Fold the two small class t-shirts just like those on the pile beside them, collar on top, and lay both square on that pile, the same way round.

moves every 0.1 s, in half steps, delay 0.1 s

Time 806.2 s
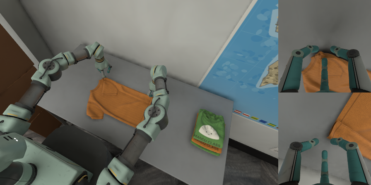C558 R534709381503600506409500542037t500473647i523513647m477513647e523641307 L442709423504600507582493557037t500527647i523487647m477486647e391641368

R498450489507500497500 L494450491
R494440480 L491442482502500498500
R490438478502500498500 L490438478
R490438478 L490440478502500498500
R489442475 L489440475
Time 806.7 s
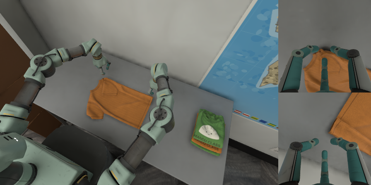C558 R534700380506599512409500542037t500473647i523513647m477513647e528635302 L441700423506599512582488557037t500527647i523487647m477486647e385634369

R485450462 L483448464500500500500
R478458447496500501500 L478458447495500503500
R472464435493500503500 L473466433493500503500
R469468431493500505500 L471468429493500503500
R469468431493500505500 L469468431493500503500
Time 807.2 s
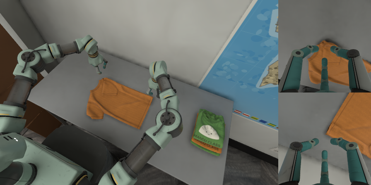C558 R531690372506599511409501542037t500473647i523513647m477513647e533626294 L438690415505599511582489557037t500527647i523487647m477486647e376626368

R471468431493500505500 L469468431493500503500
R471468431493500503500 L471468431491500504500
R473470433493500503500 L472470435
R479478453 L481478453493500503500
hold
